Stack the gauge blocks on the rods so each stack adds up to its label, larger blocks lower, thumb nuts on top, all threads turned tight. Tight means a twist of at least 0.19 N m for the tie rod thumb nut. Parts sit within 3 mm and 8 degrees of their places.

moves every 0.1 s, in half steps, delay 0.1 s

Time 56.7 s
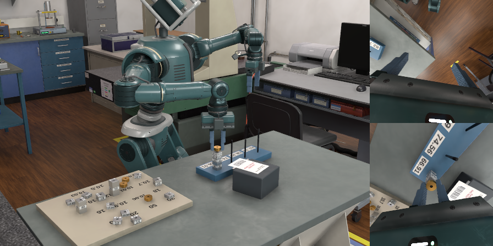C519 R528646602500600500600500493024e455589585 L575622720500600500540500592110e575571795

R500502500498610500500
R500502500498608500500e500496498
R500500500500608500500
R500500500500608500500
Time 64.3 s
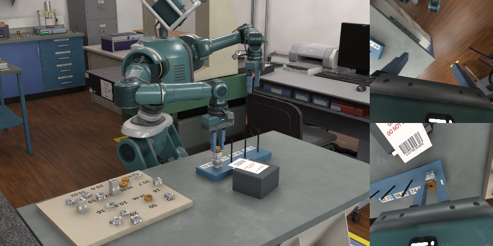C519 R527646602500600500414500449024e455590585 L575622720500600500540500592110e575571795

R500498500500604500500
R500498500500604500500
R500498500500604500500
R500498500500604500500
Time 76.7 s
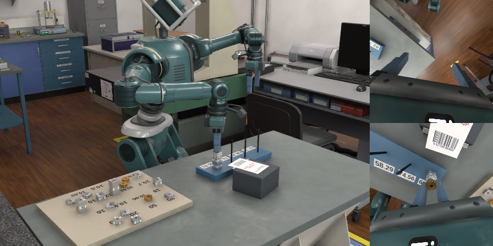C519 R527646602500600500475500403023e455589585 L575622720500600500540500592110e575571795

R500498500498604500500
R500498500498604500500e502496500
R500498500498604500500
R500498500498604500500
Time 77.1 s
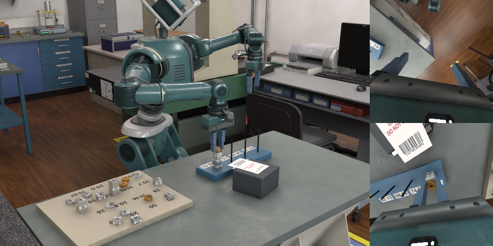C519 R527646602500600500414500449023e455590585 L575622720500600500540500592110e575571795

R500498500500604500500
R500498500500604500500
R500498500500604500500
R500498500500604500500e504494499
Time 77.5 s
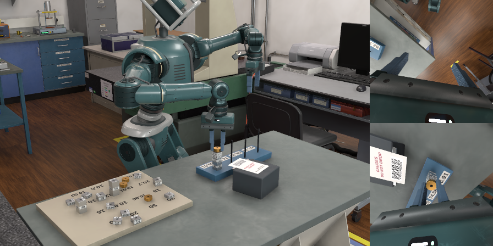C519 R528646602500600500403500525023e455590585 L575623720500600500540500592110e575571795

R500498500500604500500
R500498500500596500509
R500498500500562500500
R500498500500516502510
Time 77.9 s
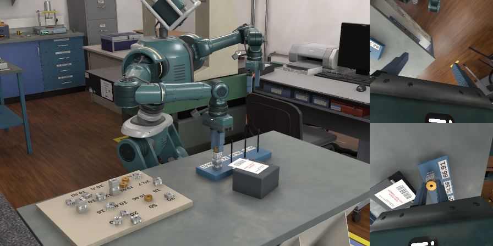C519 R528646602500600500447500585024e455590585 L575622720500600500540500592110e575571795

R500498500500462502508
R500500500500418500500
R500502500500400500500
R500500500500396500500
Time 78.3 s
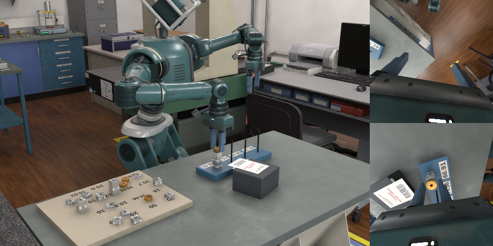C519 R528646602500600500430500572032e455590585 L575622720500600500540500592110e575571795

R500500500500396500500e500492498
R500500500500396500500
R500500500502396500500
R500500500502396500500
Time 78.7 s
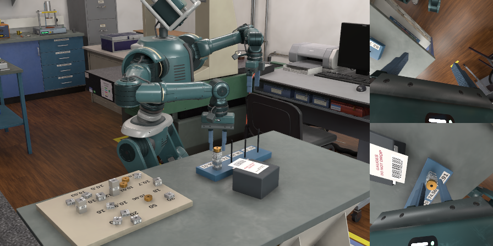C519 R528646602500600500400500502032e455589585 L575622720500600500540500592110e575571795

R500500500500398500500
R500500500500398500500
R500500500500396500500
R500500500500396500500
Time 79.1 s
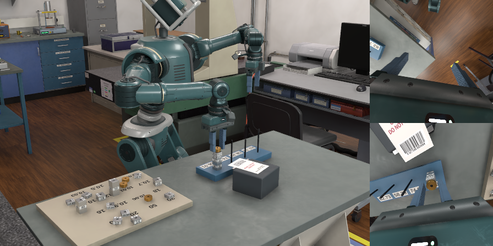C519 R528646602500600500428500431032e455590585 L575622720500600500540500592110e575571795

R500500500502396500500e498496498
R500500500502396500500
R500500500500398500500
R500500500500398500500
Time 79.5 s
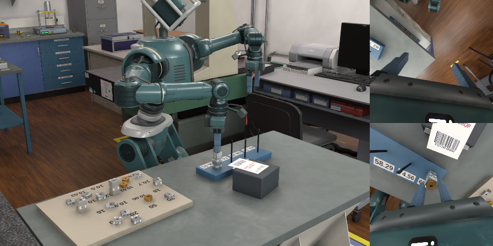C519 R528646602500600500498500400032e455589585 L575623720500600500540500592110e575571795

R500500500500396500500
R500500500502396500500e498494498
R500500500502396500500
R500500500500398500500
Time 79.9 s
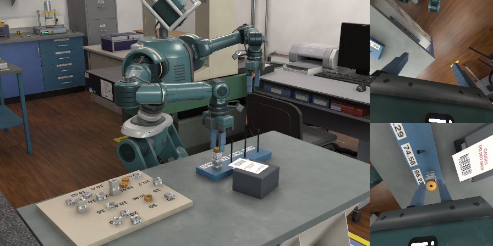C519 R528646602500600500569500428032e455589585 L575622720500600500540500592110e575571795

R500500500500396500500
R500500500500396500500
R500500500500396500500
R500500500502396500500
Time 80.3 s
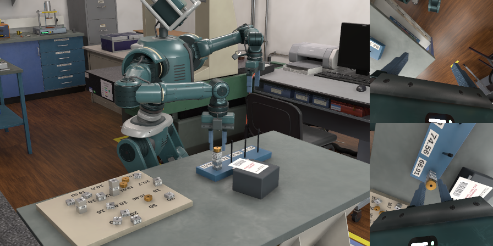C519 R528646602500600500600500498032e455589585 L575622720500600500540500592110e575571795

R500500500502398500500e498496498
R500500500500398500500
R500500500500396500500
R500500500500402500496
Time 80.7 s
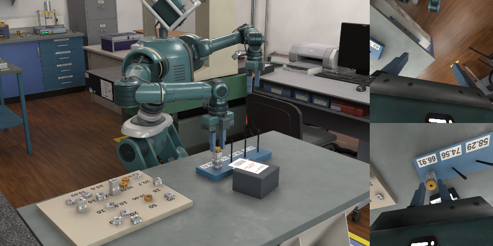C519 R528646602500600500573500569032e455589585 L575623720500600500540500592110e575571795

R500500500500440500500
R500500500500478500491
R500500500500494500500
hold
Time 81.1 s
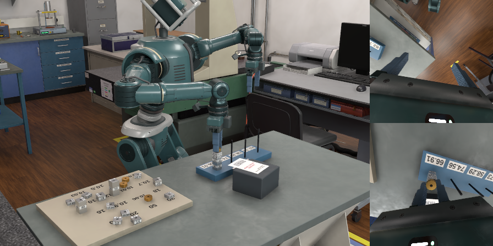C519 R528646602500600500533500594024e455590585 L575622720500600500540500592110e575571795

R500500500500498500500
hold
hold
R500500500500544500490
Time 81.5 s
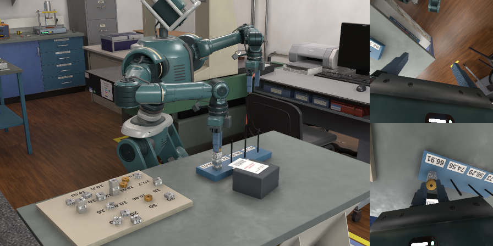C519 R528646602500600500532500595024e455590585 L575622720500600500540500592110e575571795

R500500500500588500500
R500500500500602500500e502494500
R500500500500604500500
R500500500498604500500
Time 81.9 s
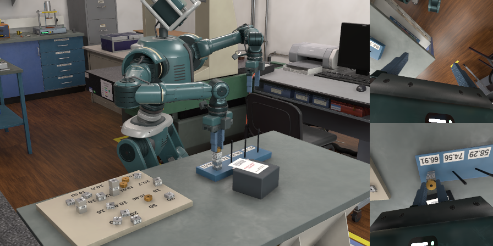C519 R528646602500600500574500567023e455589585 L575622720500600500540500592110e575571795

R500500500498604500500
R500500500500604500500
R500500500500604500500
R500500500500604500500
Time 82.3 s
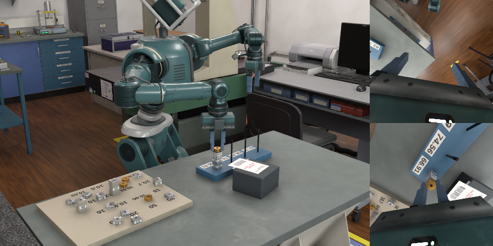C519 R527646602500600500600500494023e455590585 L575622720500600500540500592110e575571795

R500500500500604500500e502494500
R500500500500604500500
R500500500500604500500
R500500500500604500500
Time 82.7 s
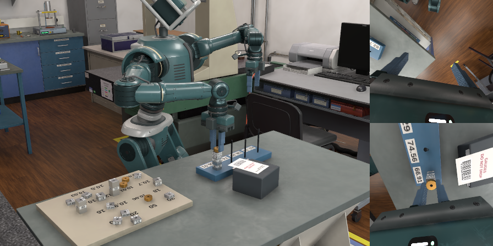C519 R527646602500600500567500425023e455589585 L575622720500600500540500592110e575571795

R502500500500602500500
R502498500500602500500
R502498500498604500500
R502498500498604500500e502494500 Le498500500
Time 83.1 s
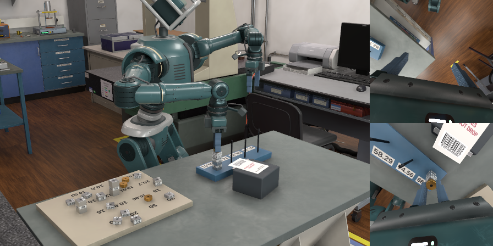C519 R527646602500600500495500400023e455590585 L575622720500600500540500592110e575571795

R502498500500598500500
R502498500500562500500
R502498500500524500500
hold
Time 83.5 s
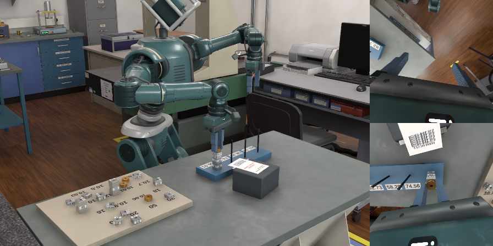C519 R527646602500600500437500423023e455589585 L575622720500600500540500592110e575571795

R500500500500498500500
hold
hold
hold
